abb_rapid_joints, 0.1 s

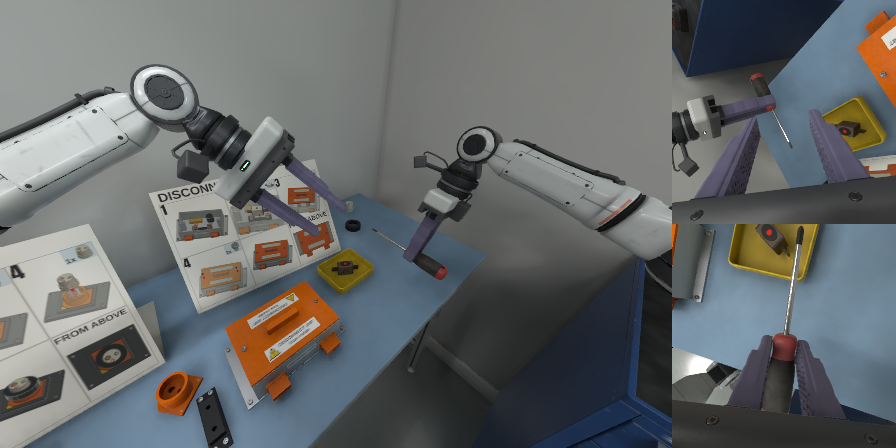R joints 84 49 -71 81 98 -94 -4, 529 -251 981, 0 30 -95, 60 -76 -24, 27. L joints 93 29 -70 87 114 -72 -120, 490 -40 1127, 0 -71 -71, 0 71 -71, 56. Torso joints 354. Base. Camera 158 -13 1341, 82 -12 -57, -14 -99 0
T_ROB_R: MoveAbsJ [83.7,48.5,-71.0,81.0,98.4,-94.4,-3.7], vmax, fine, tool0;
T_ROB_R: g_MoveTo 26.9;
T_ROB_L: MoveAbsJ [93.2,28.6,-70.4,87.1,114.2,-71.8,-120.0], vmax, fine, tool0;
T_ROB_L: g_MoveTo 55.8;
Set_torso [353.8];
Set_base [0.0,0.0,0.0];

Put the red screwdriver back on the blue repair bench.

T_ROB_R: MoveAbsJ [86.0,47.3,-74.2,78.6,95.3,-95.8,-29.8], vmax, fine, tool0;
T_ROB_R: g_MoveTo 0.0;
T_ROB_L: MoveAbsJ [93.5,28.5,-70.2,86.8,114.4,-72.1,-120.0], vmax, fine, tool0;
Set_torso [350.2];
Set_base [-0.2,-0.1,0.0];
